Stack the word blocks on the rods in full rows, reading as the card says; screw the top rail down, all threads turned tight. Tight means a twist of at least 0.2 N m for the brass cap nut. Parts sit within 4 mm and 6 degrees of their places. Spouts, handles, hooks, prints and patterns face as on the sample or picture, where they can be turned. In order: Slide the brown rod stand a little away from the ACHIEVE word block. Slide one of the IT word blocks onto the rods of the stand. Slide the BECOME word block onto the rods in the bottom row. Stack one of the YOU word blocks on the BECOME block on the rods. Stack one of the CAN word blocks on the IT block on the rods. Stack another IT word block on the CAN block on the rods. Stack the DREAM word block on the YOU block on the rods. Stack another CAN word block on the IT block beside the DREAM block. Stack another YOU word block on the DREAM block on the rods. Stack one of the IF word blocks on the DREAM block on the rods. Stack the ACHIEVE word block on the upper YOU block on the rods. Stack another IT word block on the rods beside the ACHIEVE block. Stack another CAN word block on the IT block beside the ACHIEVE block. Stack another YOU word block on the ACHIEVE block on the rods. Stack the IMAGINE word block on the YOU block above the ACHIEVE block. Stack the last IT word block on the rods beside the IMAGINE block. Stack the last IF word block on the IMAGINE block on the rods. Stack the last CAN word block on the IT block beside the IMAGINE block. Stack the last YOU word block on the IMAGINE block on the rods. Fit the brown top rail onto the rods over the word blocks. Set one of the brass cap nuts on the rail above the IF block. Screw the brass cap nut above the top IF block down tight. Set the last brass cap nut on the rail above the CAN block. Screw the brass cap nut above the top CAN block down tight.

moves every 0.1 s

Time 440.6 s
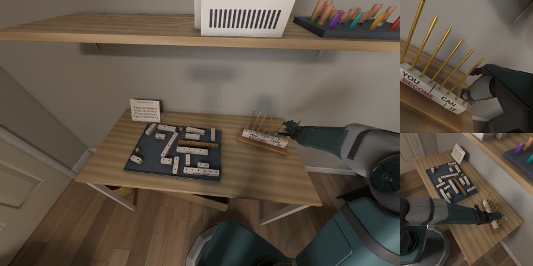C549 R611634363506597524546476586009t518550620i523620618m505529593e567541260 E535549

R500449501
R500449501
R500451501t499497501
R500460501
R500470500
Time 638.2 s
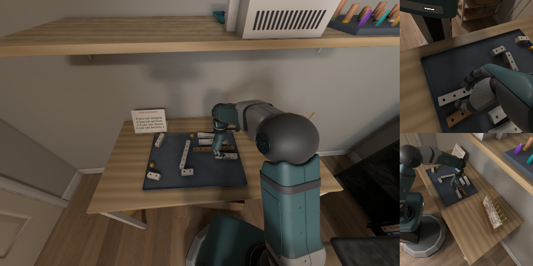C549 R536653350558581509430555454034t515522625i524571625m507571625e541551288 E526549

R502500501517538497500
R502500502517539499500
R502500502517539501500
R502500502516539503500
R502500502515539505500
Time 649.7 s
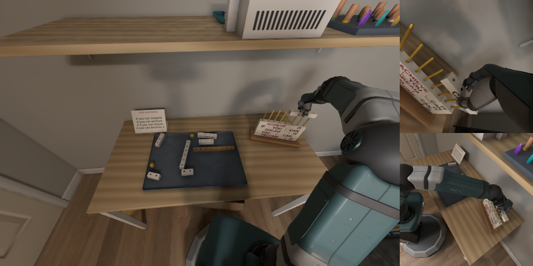C549 R634613381526597498520497598020t515529624i523564625m507564625e575547278 E526549

R500524500
R501527500500500500500t502510497i500495498
R501527499
R501522499
R500517500
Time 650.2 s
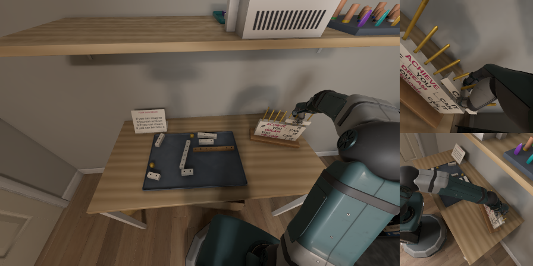C549 R634626381526597498520497598020t516530624i524564625m507564625e577549280 E526549

R500512500
R500507500
R500503500
hold
hold
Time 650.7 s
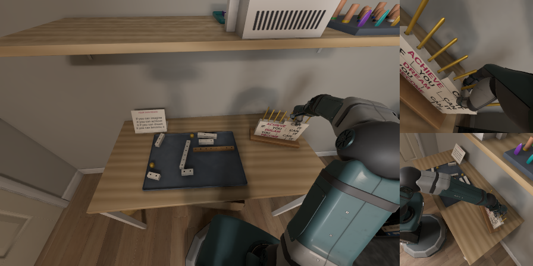C549 R634630381526597498520497598020t516530624i524564625m507564625e577550281 E526549

Rt500507498i500497499m499497498
R501499500t500502500i500499500m500499500
Rt500499500i500501500m500501500
Rt500497500i500503500m500503500
Rt500495500i500505500m500505500
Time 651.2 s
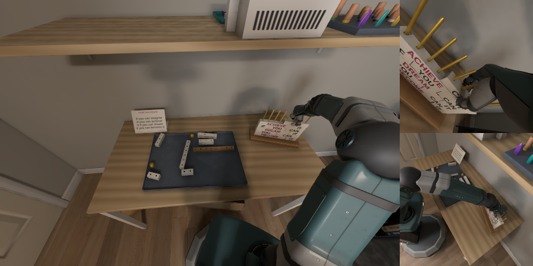C549 R634630381526597498520497598023t516528624i524566625m506566625e577550281 E526549

Rt500494500i500506500m500506500
Rt500496500i500504500
R500499500i499501500m500501500
R500491500
R500481500
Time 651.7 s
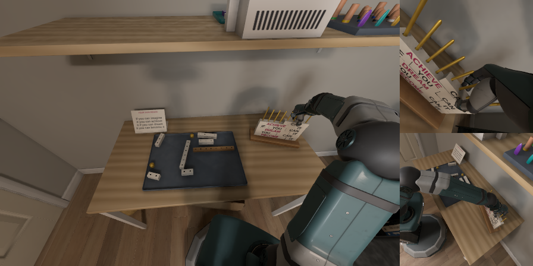C549 R634627381526597498520497598033t515523624i524571625m506571625e577550280 E526549

R500467500
R500457500
R500454500
R499458500
R494465501500500501500
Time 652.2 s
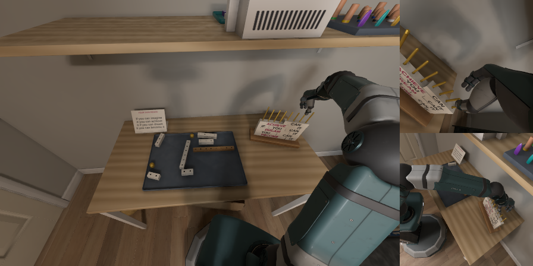C549 R634606381526597498520497598033t515523624i523571625m506570625e575547277 E526549

R486473503501500502500
R473485505501500503500
R462495507502499505500
R453501508502499506500
R448502509502499506500
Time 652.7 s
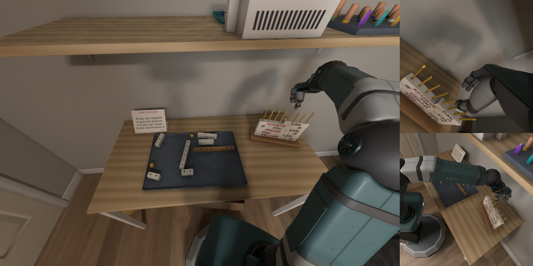C549 R616601384518598501520495598033t515523624i523571625m506570625e570544275 E526549

R446502508502499507500
R446502507502499507500
R446502507502499507500
R447503506502499507500
R453505505501499506500
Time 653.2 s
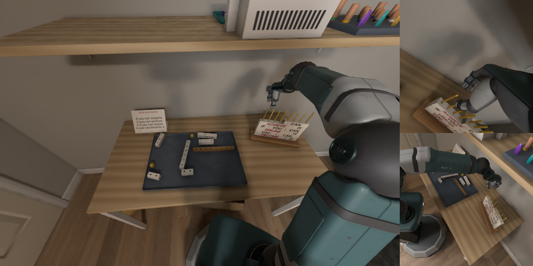C549 R589603388507600505519494598033t515523624i523571625m506570625e562541272 E526549

R458508504501498505500
R460517503500498505500
R459525502500499505500
R457530502501499506500
R455532502501499506500
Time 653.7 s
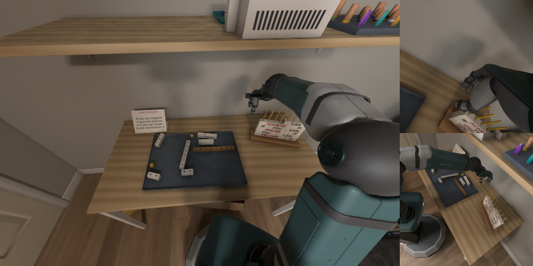C549 R568614390498600506517495598033t515523624i523571625m506570625e557541272 E526549

R455532501500498505500
R456533501500498505500
R455533500500499506500
R455533499500499506500
R455533499500499506500
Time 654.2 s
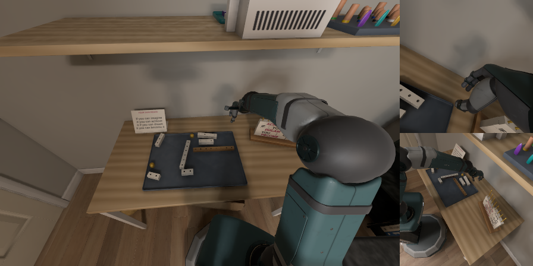C549 R545631390488599506514496599033t515523624i523571625m506570625e552543277 E526549

R455533499499499506500
R455533498499499505500
R456532498499498505500
R459530497500499505500
R463527497499499505500
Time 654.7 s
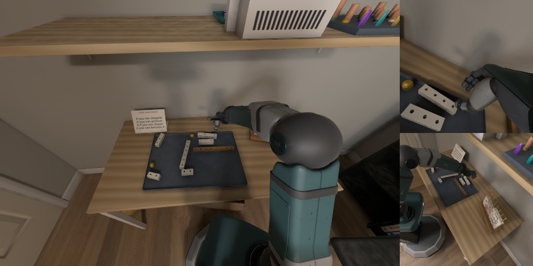C549 R523648389479598504512499599033t515523624i523571625m506570625e546548285 E526549

R471524497499499504500
R479520498
R488516498500500502500
R495511499
hold
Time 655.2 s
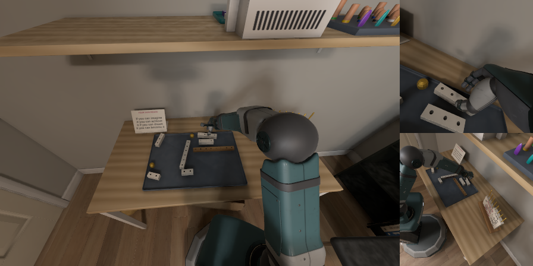C549 R515656388475597503512500599033t515523624i523571625m506570625e542552289 E526549

R500501500
hold
hold
R500505500500499499500
R500511500
R500515501500499499500
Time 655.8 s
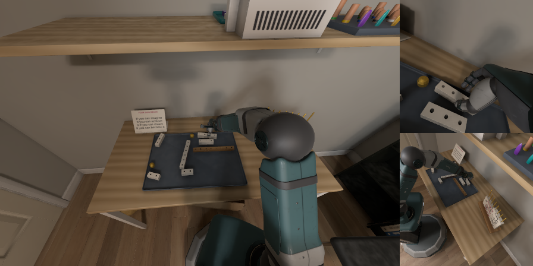C549 R515659388476597502511500599033t515523624i523571625m506570625e541553290 E526549

R500515500
R500511500
R501508500
hold
hold
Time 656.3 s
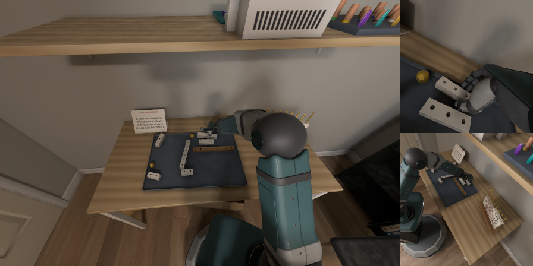C549 R515664388477597502511500599033t515523624i523571625m506570625e541555293 E526549

hold
Rt500505500i500496500m500495500
hold
Rt500505500i500496500m500495500
Rt500504500i500496500m500495500
Rt500504500i500496500m500495500
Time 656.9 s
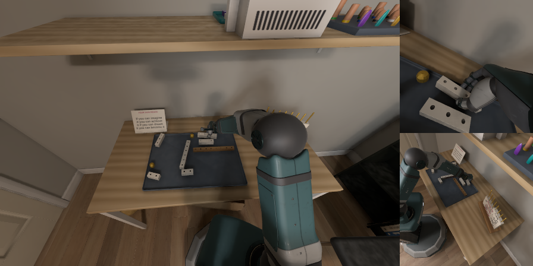C549 R515664388477597502511500599022t516528624i523565625m506564626e541555293 E526549

Rt500499500i500496500m500499500
Rt500501500i500501500m500499499
Rt500505499i500499500m500497499
Rt500510497i500498499m500495498
Rt501512497i500495499m500494498
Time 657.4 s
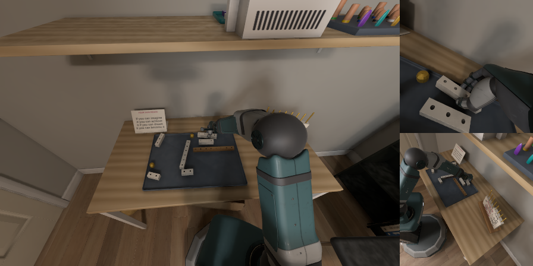C549 R515664388477597502511500599020t516529624i524564625m507563625e541555293 E526549

hold
Ri499495499m499494498
hold
hold
R500490499500499499500
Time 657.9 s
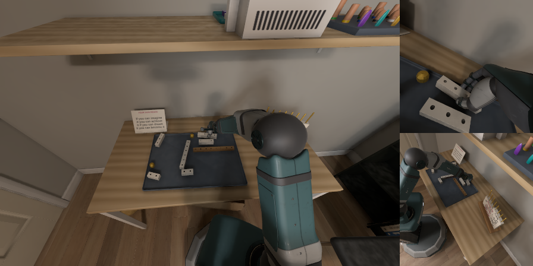C549 R515664388477597502511500599020t516529624i524564625m506563625e541555293 E526549

R502480499499498498500
R506471497497494494500
R511469495495489489500
R513472493494485487500
R515479492493482486500
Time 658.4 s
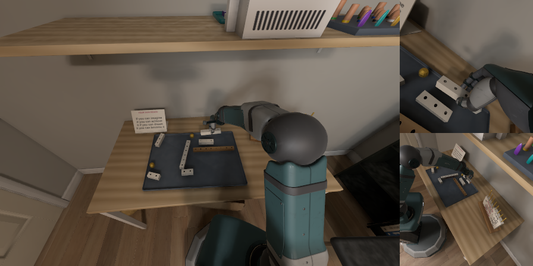C549 R520650386493599493493507600020t516529624i523564625m506563625e543550287 E526549

R518486490491478483500
R521490488489473482500
R522493487488470482500
R523496486487469484500
R523500485486469486500
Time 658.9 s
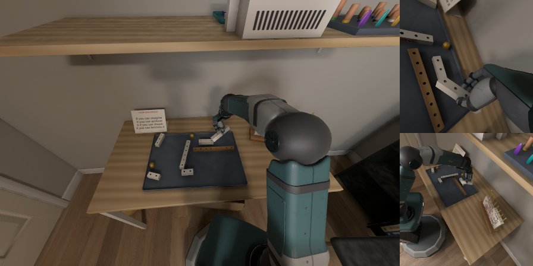C549 R533646378530593479452534581020t516529624i523564625m506563625e545550287 E526549

R522503484486469488500
R523506484486467490500
R524507483485466492500
R525507482485466494500
R525507481484465496500
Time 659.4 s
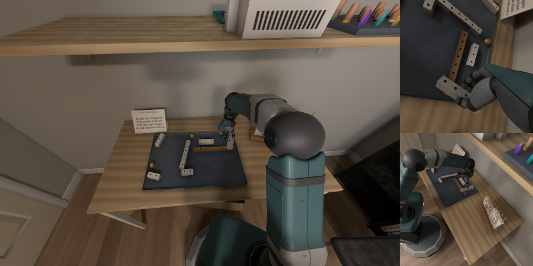C549 R546648369556581483425558530020t516529624i523564625m506563625e547553291 E526549

R526507480484465498500
R526506480484465501500
R526505479483466503500
R526505479483466506500
R526506480483467509500t499510497
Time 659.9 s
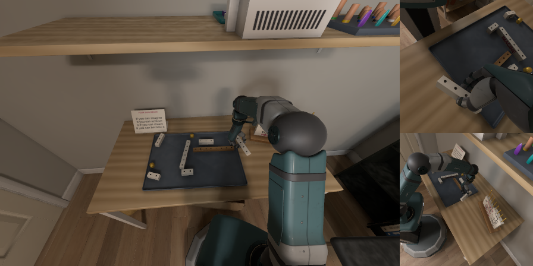C549 R558651360559581496422555470020t516529624i523564625m506563625e551555294 E526549

R527505479483468511500
R527505479483469514500
R527505479483470517500
R525505480484473519500
R523506483487477519500
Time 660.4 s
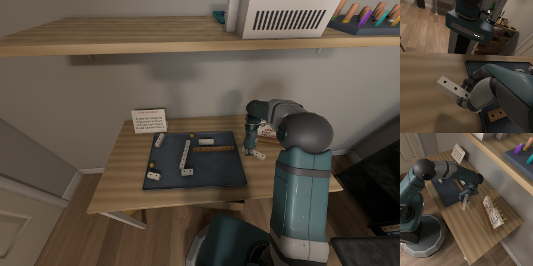C549 R572654349536593498443520420020t515529624i523564625m506563626e559559297 E526549

R518509486490483516500
R513512490493488513500
R507518494495493508500
R502522498498497504500
R499519500
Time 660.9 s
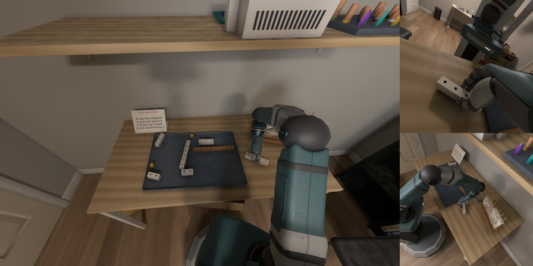C549 R578663344517598492459500409020t515529624i523564625m506563626e564564302 E526549

R499511500t501510498
R500505499500500500500
R500502500
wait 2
R500500500t501508498i500497499m500496498
R500499500t500503500i500499500m500499500
Rt500499500i500501500m500501500
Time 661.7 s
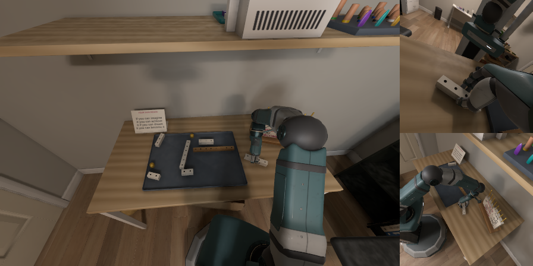C549 R578665344517598492459500409021t515528625i524564625m506564626e564566303 E526549

Rt500497500i500503500m500503500
Rt500495500i500505500m500505500
Rt500494500i500507500m500508500
Rt500497500i500505500m500506500
Rm500503500
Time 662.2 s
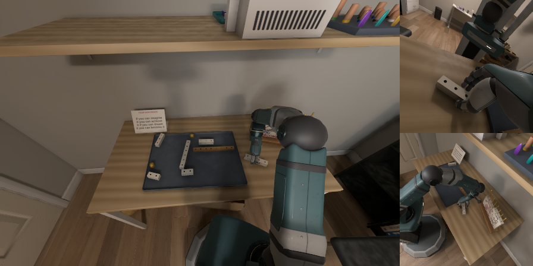C549 R578665344517598492459500409034t515522624i524571625m506572626e564565303 E526549

hold
R500494500i500501500
R500485500
R500478500501502498500
R499476499502506495500
R499482499505512490500
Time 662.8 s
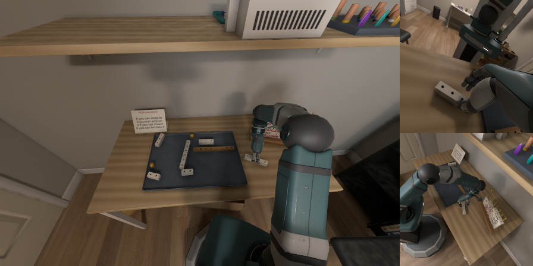C549 R578658344519598493457501410035t515522624i524572625m506572626e563561299 E526549

R498491499508518485500
R498496500511525481500
R498498500513531480500
R499498500515534481500
R499498500515536483500
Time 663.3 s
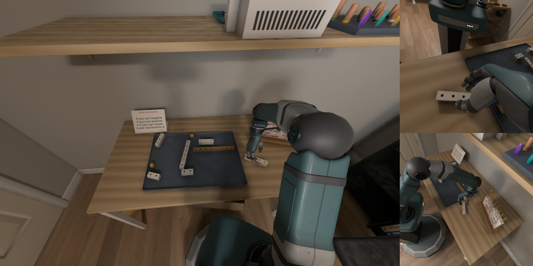C549 R577654344548588495427537443035t515522624i524572625m506572626e560553291 E526549

R500498500515538485500
R501499501515539488500
R502499501516539490500
R502499501516539492500
R503499501516540495500
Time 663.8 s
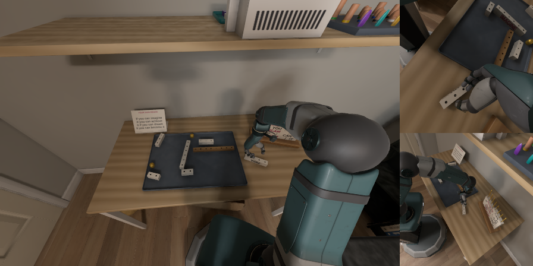C549 R578653344557579479421560513035t515522624i524572625m506572626e559546281 E526549

R503499501516540497500
R503498501517540499500
R503498500517539501500
R503498500517539503500
R503498500517539505500
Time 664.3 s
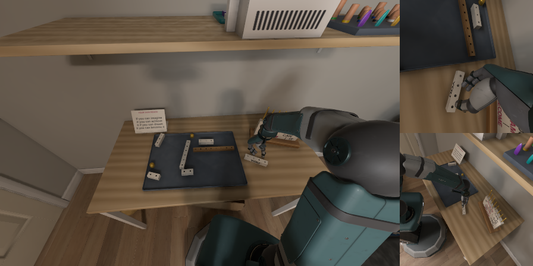C549 R579653344539587468456548576035t515522624i524572625m506572626e559541271 E526549

R503498499518539507500
R504498498519538508500
R504498497519536510500
R504498497518535511500
R504499497517531511500
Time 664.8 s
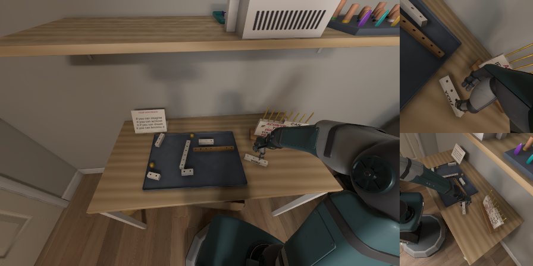C549 R579652344506598484513515598035t515522624i524572625m506572626e559537260 E526549

R503500497515525510500
R503505497512519508500
R502512498509514507500
R501516499505508504500
R501513499502504502500
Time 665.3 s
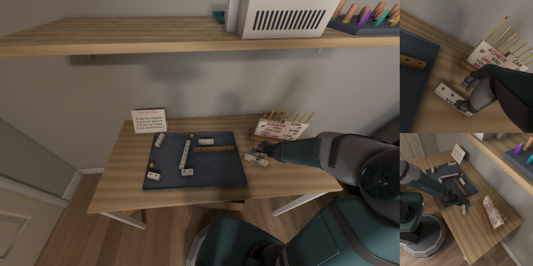C549 R580656344490599504543501590035t515522624i524572625m506572626e559537259 E526549

R501508499
hold
hold
hold
R500506500500498499500
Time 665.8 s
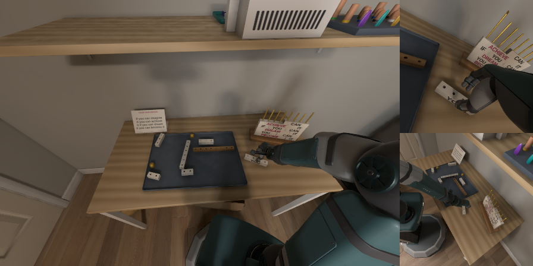C549 R580658344490599505544500590035t515522624i524572625m506572626e560537261 E526549

R500512500500497498500
R500516500
R500515500
R500512500
R500508500
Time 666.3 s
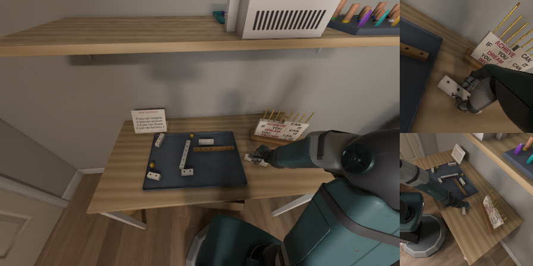C549 R580665343491600504542500591035t515522624i524572625m506572626e561539267 E526549

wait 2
R500500500
hold
Rt500505500i500495500m500494500
hold
Rt500505500i500495500m500494500
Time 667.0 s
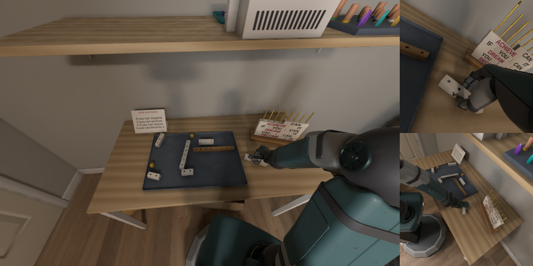C549 R580666344491600504542500591026t515526624i524568625m506567626e562540268 E526549

Rt500505500i500495500m500494500
Rt500504500i500495500m500494500
Rt500499500i500495500m500499499
Rt500502500i500499500m500498499
Rt501507498i500499499m500496498
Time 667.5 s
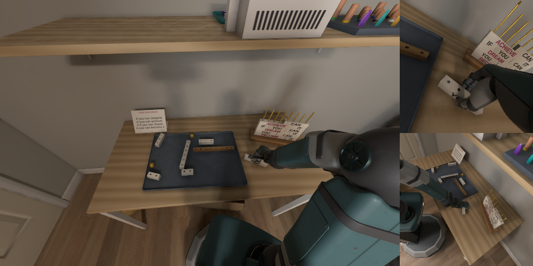C549 R580666344491600505542500591022t515527625i524564626m506563626e562540268 E526549

Rt501512497i499497499m500494498
Rt501513497i499496499m500494498
Rt501511497i499495499
hold
Rm499493498
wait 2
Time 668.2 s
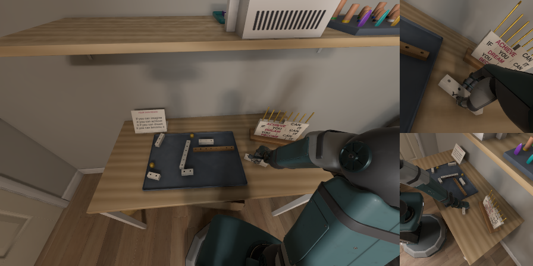C549 R580666344491600505542500591020t515529624i524564626m506563626e562540268 E526549

R500500500499497498500
R499501500498494496500
R499501501497491494500
R499501501497489493500
R498501501497487491500
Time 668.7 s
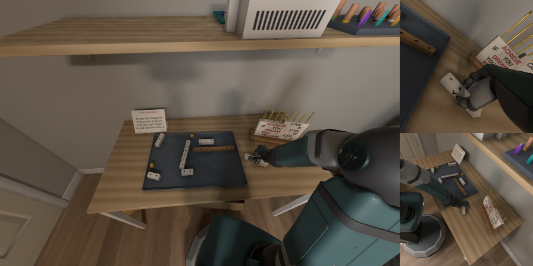C549 R580666344499600500531500595020t517528624i523564626m506562626e561540268 E526549

R498500500498486491500t498511497m500496498
R498500500498487491500
R498501500499488492500
R498501500499490493500
R499499500499493495500
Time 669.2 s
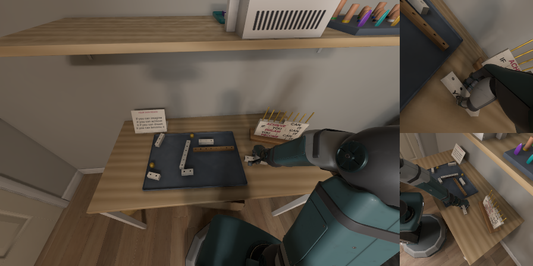C549 R580666344515599499507500600020t515529624i523564626m506563626e561540268 E526549

R499491500500496497500
R500482502
R504472507500501500500
R508464514
R510457520500502501500
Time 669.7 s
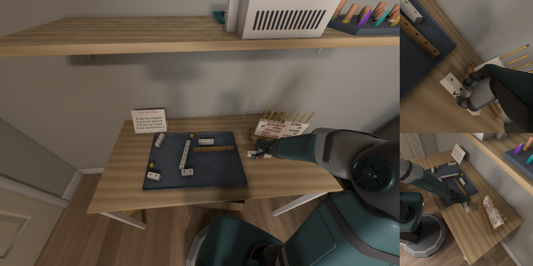C549 R581653347516599499506500600020t515529624i523564626m506563626e559537261 E526549

R511454522500502501500
R512453523500502501500
R513452524501502500500
R513453523501502500500
R513453523500502500500
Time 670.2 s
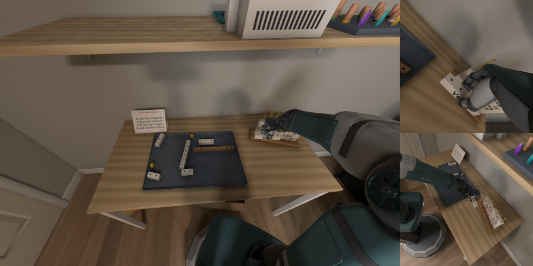C549 R588628360515599499510500599020t515529624i523564626m506563626e558536256 E526549

R513454523500502501500
R513455523
R512460521501502500500
R512466520
R514469525501502500500
